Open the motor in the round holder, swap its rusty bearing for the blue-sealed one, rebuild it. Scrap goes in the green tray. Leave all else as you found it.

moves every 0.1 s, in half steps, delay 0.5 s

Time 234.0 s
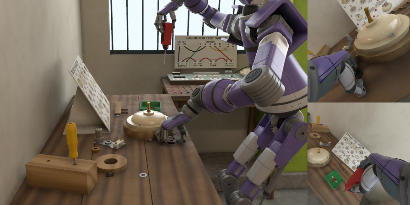C516 R514525653499600500405499468036t516513624i524563626m504566624r490543555e581512710 L517625534497600500600503506025t516481606i517426608m506456574r490460566e578551472

Ri496479491 Lt500498500i500505500
Lt501497500i501505500
Lt501496500i501505500
Lt501496500i501505500
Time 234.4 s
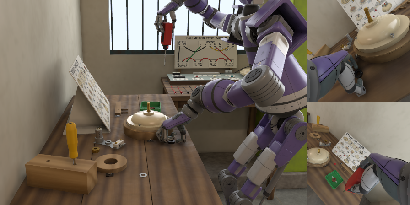C516 R514525653499600500405500468036t516513624i524563626m504566624r490543555e581512710 L517624534497600500600503506020t517478606i517431608m506456574r490460566e578551472

Lt500499500i500502499
Lt500496499i500504498m500500498r500500498
Lt500494498i501507496m500500497r500500497
Lt500493498m500500497
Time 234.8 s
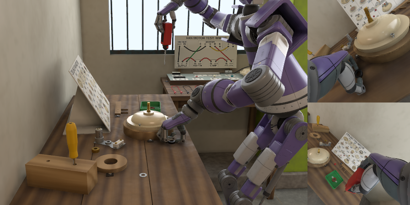C516 R514525653500600500405500468036t515513624i522563625m504566624r490543555e581512710 L517625534497600500600503506016t517476606i518436608m506456574r490460566e578551472

Lt501493497i502509496m500500497r500500497
L498500499m500500497r500500497
L498498499m500500497
L498496499m500500497r500500497
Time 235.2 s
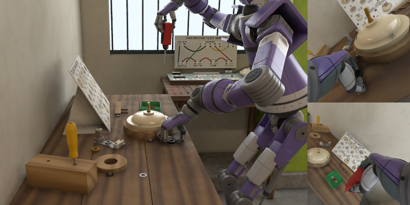C516 R514525653500600500405500468036t515513624i522563625m504566624r490543555e581512710 L517625534497600500600503506013t517474606i518436608m506456573r490460564e578551472

L500492500
L500488500m500500497r500499497
L500482500
L500476500t499494497m500500497r500499498
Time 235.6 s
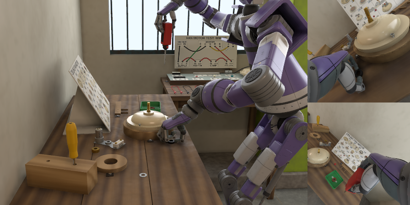C516 R514525653500600500405500468036t515513624i522563625m504566624r490543555e581512710 L517624534497600500600503506013t518473607i518436608m506456569r490460561e578551472

L500478500
L500488500
Lt500494497m500499499r500499499
hold
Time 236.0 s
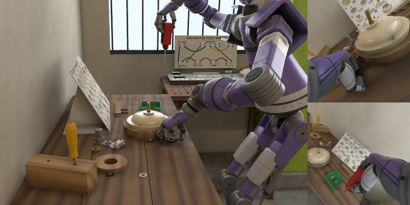C516 R514525653500600500405500468036t515513624i522563625m504566624r490543555e581512710 L517621534496600500600504507013t518473607i518436608m506456565r490459557e578550472

hold
L506466505
L514430511
L521404516
